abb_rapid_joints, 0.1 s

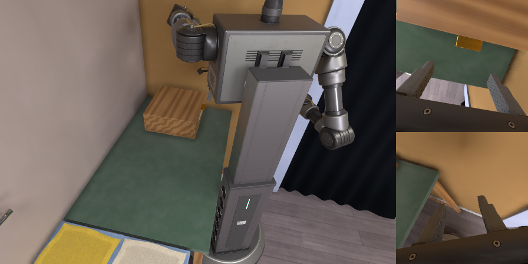R joints -33 14 -3 133 -13 -54 16, 340 -249 188, 68 13 -72, 20 -98 2, 50. L joints 88 4 -118 111 -69 -12 -94, 397 84 231, 3 9 -100, 94 -35 0, 85. Torso joints 941. Base. Camera -757 387 969, 74 -16 -65, -16 -99 6
T_ROB_R: MoveAbsJ [-32.6,14.0,-2.8,133.4,-13.3,-54.1,16.1], vmax, fine, tool0;
T_ROB_R: g_MoveTo 49.7;
T_ROB_L: MoveAbsJ [88.4,3.9,-118.4,111.5,-69.1,-12.1,-94.2], vmax, fine, tool0;
T_ROB_L: g_MoveTo 84.9;
Set_torso [941.1];
Set_base [0.0,0.0,0.0];

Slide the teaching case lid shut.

Stop;
